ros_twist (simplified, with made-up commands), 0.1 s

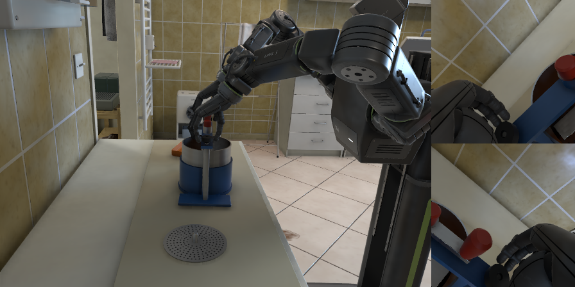R 537 -59 999, -2 0 -100, 100 -4 -2, 34, tips 14 17 105, 17 64 106, 3 63 105, -11 62 103, -24 63 92. L 535 137 999, -2 0 -100, -100 5 2, 33, tips 13 -18 104, 18 -63 105, 3 -64 105, -11 -60 103, -23 -62 92. Base. Camera 538 997 1275, -3 -95 -32, -100 1 4

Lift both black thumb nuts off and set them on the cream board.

right_twist: {linear: {x: 0.000, y: 0.000, z: 0.000}, angular: {x: 0.02, y: -0.03, z: -2.09}}
right_gripper: {position: 0.035}
right_thumb: {thumb_x: 0.000, thumb_y: 0.000, thumb_z: 0.000}
right_index: {index_x: 0.000, index_y: 0.000, index_z: 0.000}
right_middle: {middle_x: 0.000, middle_y: -0.011, middle_z: 0.010}
right_ring: {ring_x: 0.000, ring_y: 0.000, ring_z: 0.000}
right_little: {little_x: 0.000, little_y: 0.000, little_z: 0.000}
left_twist: {linear: {x: -0.007, y: 0.004, z: 0.010}, angular: {x: -0.08, y: -0.05, z: -2.08}}
left_gripper: {position: 0.034}
left_thumb: {thumb_x: 0.000, thumb_y: 0.000, thumb_z: 0.000}
left_index: {index_x: 0.000, index_y: 0.000, index_z: 0.000}
left_middle: {middle_x: -0.005, middle_y: 0.020, middle_z: -0.006}
left_ring: {ring_x: 0.000, ring_y: 0.000, ring_z: 0.000}
left_little: {little_x: 0.000, little_y: 0.000, little_z: 0.000}
cmd_vel: {linear: {x: 0.000, y: 0.000}, angular: {z: 0.00}}
